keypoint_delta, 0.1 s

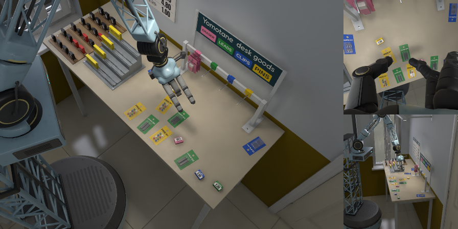R 50 1048 750, 32 95 3, 44 -12 -89, 43, tips 0 -34 176, 30 119 162, 0 32 178, -30 125 156. Base. Camera 2087, 3 86 50, 100 -4 0

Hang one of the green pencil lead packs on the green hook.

R508505495479505498487505493t500500500i500503497m500500500r500500500 B500500500
